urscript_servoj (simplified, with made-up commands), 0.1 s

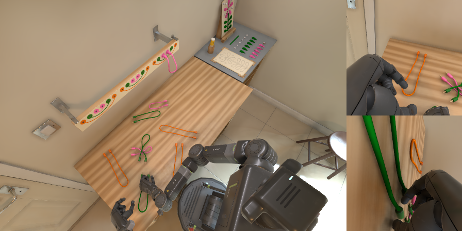R joints 43 -3 -82 77 -19 -95 36, 472 26 12, 34 -67 -65, 91 41 5, 16, tips 14 26 124, 15 69 125, 6 43 74, -10 40 66, -21 39 60. L joints 25 53 -24 122 54 -56 68, 466 173 204, 12 -70 -71, -99 -16 0, 17, tips 15 -25 125, 15 -69 125, 6 -43 74, -10 -40 66, -21 -39 60. Torso joints 333. Base. Camera 241 94 1100, 22 -42 -88, -91 -42 -2
right: servoj([0.7524, -0.0453, -1.4365, 1.3524, -0.3284, -1.6604, 0.6244])
right: rq_move(214)
right: set_thumb([0.014, 0.026, 0.124])
right: set_index([0.015, 0.069, 0.125])
right: set_middle([0.006, 0.043, 0.074])
right: set_ring([-0.010, 0.040, 0.066])
right: set_little([-0.021, 0.039, 0.060])
left: servoj([0.4309, 0.9183, -0.4150, 2.1244, 0.9427, -0.9754, 1.1936])
left: rq_move(211)
left: set_thumb([0.015, -0.025, 0.125])
left: set_index([0.015, -0.069, 0.125])
left: set_middle([0.006, -0.043, 0.074])
left: set_ring([-0.010, -0.040, 0.066])
left: set_little([-0.021, -0.039, 0.060])
set_torso([0.333])
set_base([0.000, 0.000, 0.0000])

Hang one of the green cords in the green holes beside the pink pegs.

right: servoj([0.7516, -0.0452, -1.4356, 1.3502, -0.3285, -1.6573, 0.6254])
right: rq_move(211)
right: set_thumb([0.015, 0.025, 0.124])
right: set_index([0.015, 0.070, 0.126])
right: set_ring([-0.010, 0.041, 0.066])
right: set_little([-0.021, 0.039, 0.059])
left: rq_move(210)
left: set_thumb([0.015, -0.024, 0.125])
left: set_ring([-0.010, -0.040, 0.065])
left: set_little([-0.021, -0.039, 0.059])
